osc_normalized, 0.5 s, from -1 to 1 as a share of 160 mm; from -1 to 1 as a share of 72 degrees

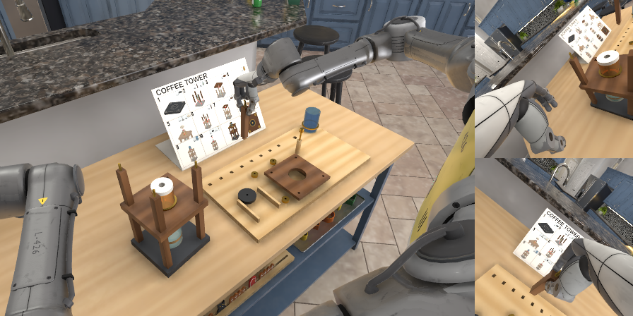R 660 -296 269, 0 0 -100, 98 -20 0, 5, tips 16 34 134, 17 63 135, 7 49 67, -12 46 60. L 726 286 262, 0 0 -100, -77 63 0, 60, tips 12 -13 134, 26 -89 135, 7 -89 135, -11 -44 71. Base. Camera 186 463 836, 42 -64 -65, -83 -56 2

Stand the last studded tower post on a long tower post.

[0.136, 0.714, 0.245, -0.002, 0.001, 0.027, 1.00, 0.000, 0.000, 0.000, 0.000, 0.000, 0.000, 0.000, 0.000, 0.000, 0.000, 0.000, 0.000, 0.000, 0.002, 0.000, 0.000, 0.000, 0.000, -0.16, 0.000, 0.000, 0.000, 0.000, 0.000, 0.000, 0.000, 0.000, 0.000, 0.000, 0.000, 0.000, 0.000, 0.000, 0.000]
